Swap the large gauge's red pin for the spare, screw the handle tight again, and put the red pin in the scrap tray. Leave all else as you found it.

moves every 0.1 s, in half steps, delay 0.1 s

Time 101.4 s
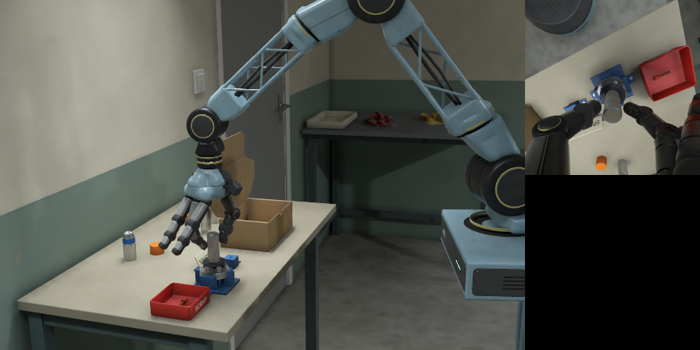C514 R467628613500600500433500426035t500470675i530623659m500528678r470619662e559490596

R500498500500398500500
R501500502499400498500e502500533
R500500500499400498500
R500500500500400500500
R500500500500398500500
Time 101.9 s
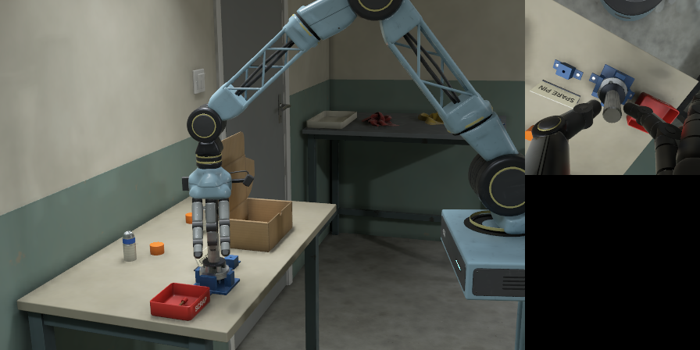C514 R467627613500600500516500401035t500470675i530623659m500528678r470619662e560490605

R501500502500398500500
R500500500500400500500
R500500500500400500500e504502532
R502498499500414500500t500503500m500496500
R499500498498434501500t500506500m500493500
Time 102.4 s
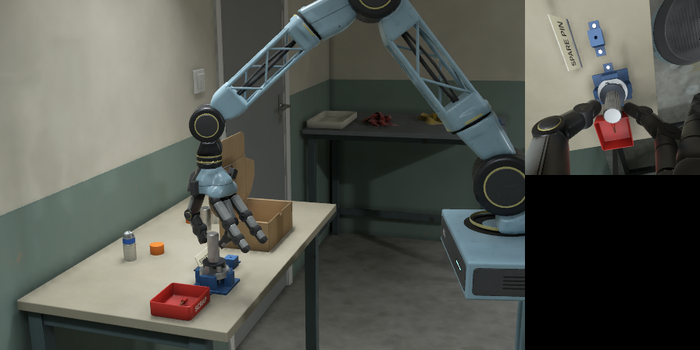C514 R467627613500600500587500451035t500470675i530623659m500528678r470619662e561490615

R500500500498462501500t500509500m500490500
R501500502500484500500t500504500m500495500
Rt500499500m500499499
Rt500509496i500499500m500483493r500504497
Rt500519492i500496503m500469486r500500499
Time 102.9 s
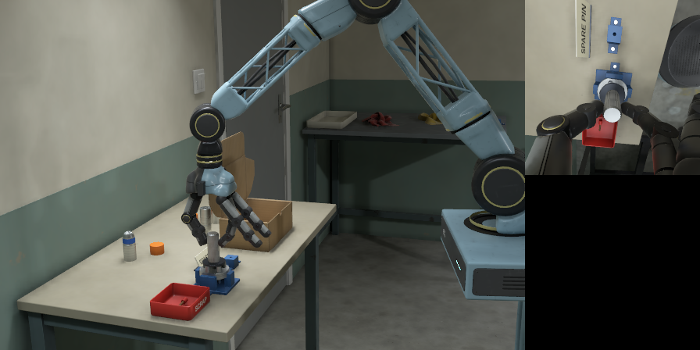C514 R468627613500600500596500473025t500474676i530623659m500522678r470619662e561491618

R500500500500526500500t500525489i500493506m500462480r500495503
R498500501500562500500i500494505m500463481r500492506
R498498501500590500500i500495504m500463481r500492506
R500498500500600500500t500524490i500495503r500492505
R500498500500602500500i500496503r500492505
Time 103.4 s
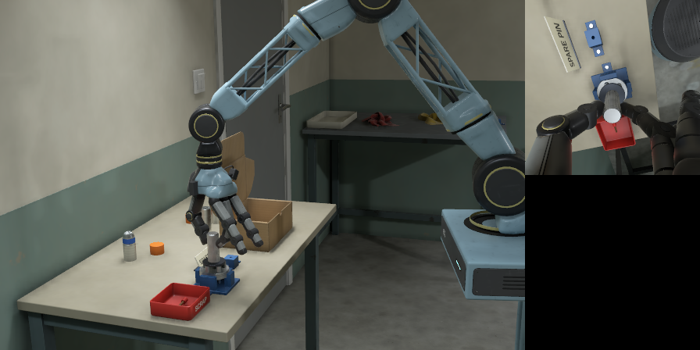C514 R467627613500600500574500433021t500476675i530612668m500520677r470611667e561490615

R500500500500600500500r500492505e496496457
R500500500500600500500i500501499r500492505
R500500500500600500500r500492504
R500500500500600500500
R500500500502600499500r500495502
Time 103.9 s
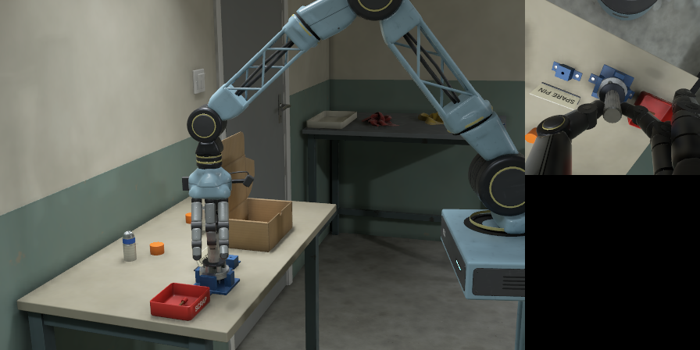C514 R467628613500600499495499400021t500476675i530604673m500520677r470599674e560490605

R500500500502600499500
R500500500500600500500
R502500499500600500500
R502500499500600500500e494504458
R502500499500600500500
